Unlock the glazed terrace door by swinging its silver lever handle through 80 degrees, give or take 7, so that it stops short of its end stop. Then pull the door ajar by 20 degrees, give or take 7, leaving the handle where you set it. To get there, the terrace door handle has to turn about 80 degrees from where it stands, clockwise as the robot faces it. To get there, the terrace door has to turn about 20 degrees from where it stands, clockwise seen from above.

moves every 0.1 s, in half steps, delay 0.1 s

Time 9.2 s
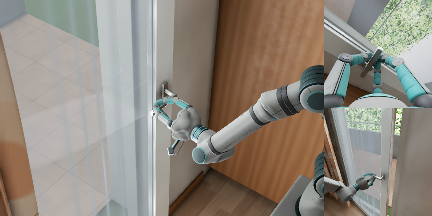C542 R502811601431500573488401488009t500471678i505502677m493502677e607725524

R541502439500510500500
R535502445500510500500t500529484
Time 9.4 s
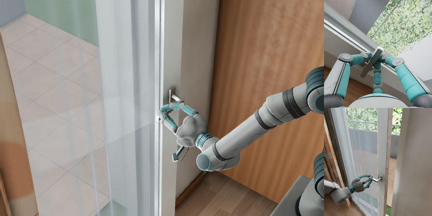C542 R508811593435500576487401489009t500471678i506502677m493502677e612723520

R531502449500508500500
R525502455500508500500
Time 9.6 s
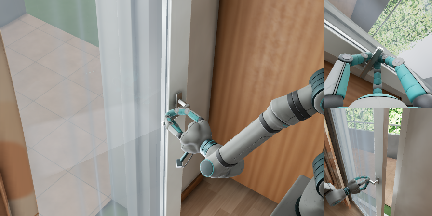C542 R512811589438500578487401489009t500471678i506502677m493502677e613723519

R521502460501508499500
R517502464501506499500
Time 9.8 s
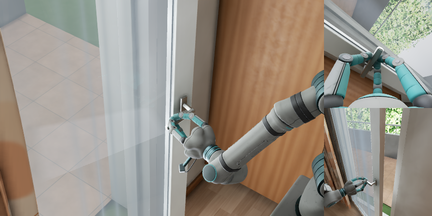C542 R515811584440500580487401490009t500471678i505502677m493502677e614723518

R515502470500504500500
R512502476500504500500
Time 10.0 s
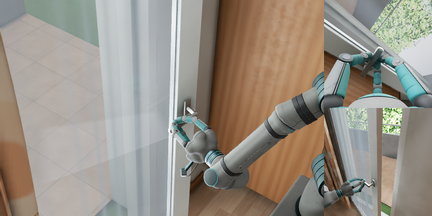C542 R518811579443500582486402490009t500471678i505502677m493502677e615722517

R509502478
R507502484499502499500
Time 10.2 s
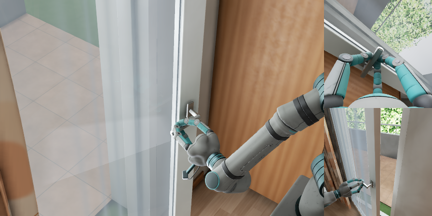C542 R519811577444499583486402490009t500471678i505502677m493502677e615722516

R504502487
R503502491500502500500
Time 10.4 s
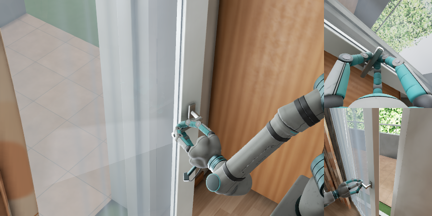C542 R520811576444500583486402490009t500471678i505502677m493502677e616722516

R500502494
R498502496
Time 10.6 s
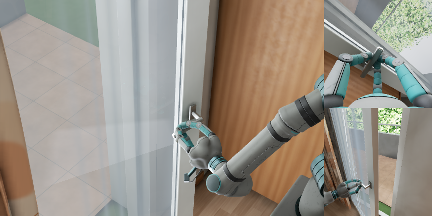C542 R520811575445500584486401490009t500471678i505502677m493502677e616722516

hold
hold
Rt500515493i482490486m519490486
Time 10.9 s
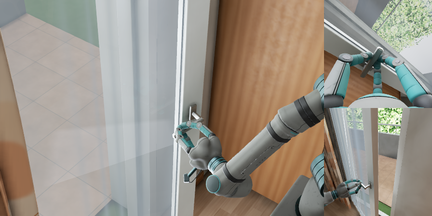C542 R520811575445500584486402490009t500471678i505503677m492502677e616722516

Rt500499500i499500500m501500500
Rt500498500i502501500m498501500
Rt500496500i504502500m497502500
Rt500490500i514507500m487508500
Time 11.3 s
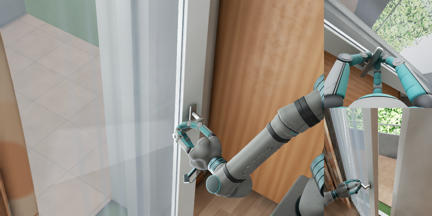C542 R520811574445500584486402490014t500469678i507504678m490504678e615722516

Rt500484500i525514500m479513500
Rt500491501i523513501m481512501
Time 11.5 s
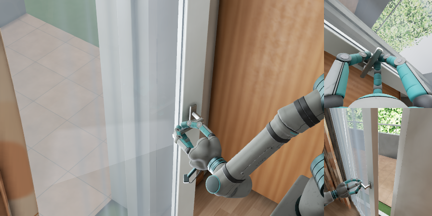C542 R520811574445500584486402490028t500463678i514507678m484508678e615722516

Rt500500501i513508501
Rt500507500m496503501
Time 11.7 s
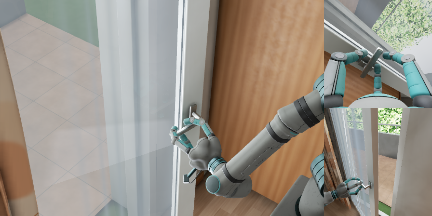C542 R520811574445500584486402490051t500455679i527515678m473515678e615722516

Rt500508499m499501500
Rt500505500
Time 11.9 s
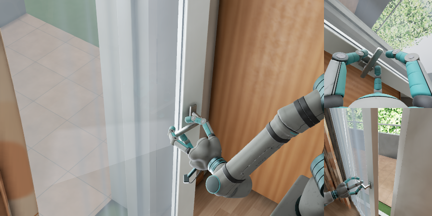C542 R520811574445500584486402490055t500460679i531518679m469517679e615722516

hold
R504500496t500487500i511507500m488507500
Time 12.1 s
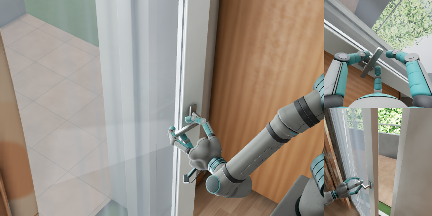C542 R520811574445500584486402490052t500464679i531518679m469517679e615722516

R508500488t500475500i521513500m478513500
R516498477t500466500i530517500m470518500
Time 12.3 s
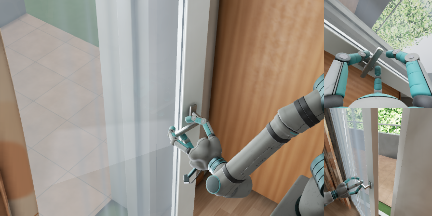C542 R520812574445500584485402490057t500461679i533519679m467519679e616722516

R526498461t500464500i533519500m467519500
R535500448t500463500i534519500m467520500
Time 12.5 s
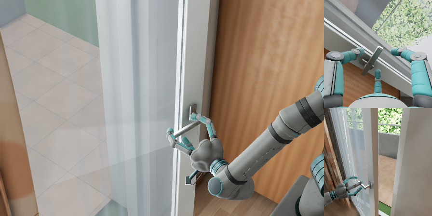C542 R523811570445500584485402490110t500434680i555532679m445532679e618722515

R541500439t500467499i526515500m474515500
R541500439t500482500i520512499m480512499
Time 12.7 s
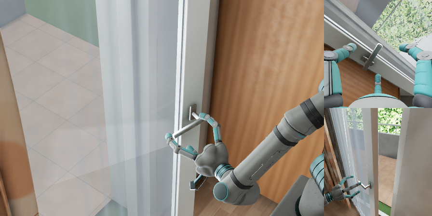C542 R527812564445500584485402491159t500410680i577544680m423544680e621721515

R536500444t500492500m489506499
R528498455t500495499
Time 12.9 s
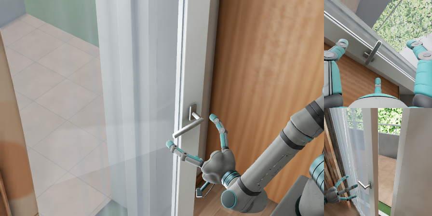C542 R531812559445500583485402491183t500398679i587550679m413550680e622721514

R519498471t500496499
R511500486t500499499
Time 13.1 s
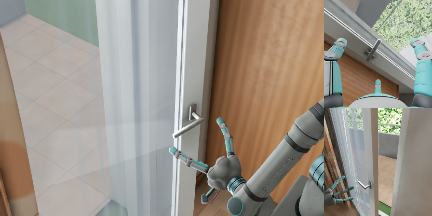C542 R535811553445500583485402491185t500394679i592553679m408553679e624721514

R503500494t500501500
hold
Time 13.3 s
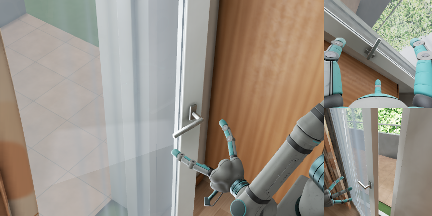C542 R535812551445500584485402491185t500394678i592553679m408553679e624721514

hold
hold
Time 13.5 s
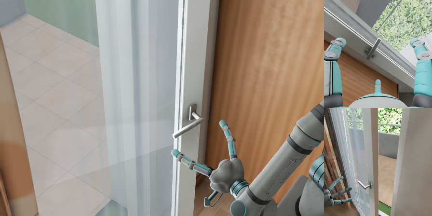C542 R535811551445500584485402490185t500394679i592553679m408553679e624721514

hold
hold
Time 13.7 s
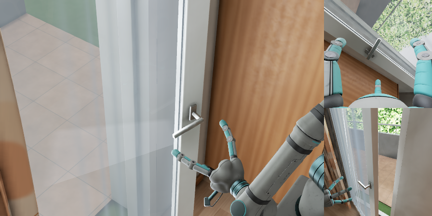C542 R535811551445500584485402490185t500394679i592553679m408553679e623721514

hold
hold
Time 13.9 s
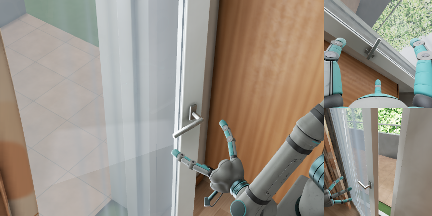C542 R535811551445500584486402490185t500394679i592553679m408553679e623721514

hold
hold
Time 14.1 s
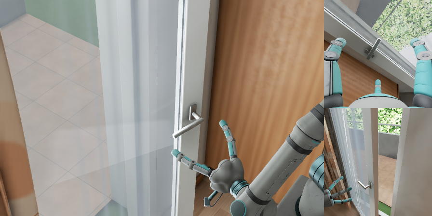C542 R535811551445500584486402490185t500394679i592553679m408553679e623721514

hold
hold
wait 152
done
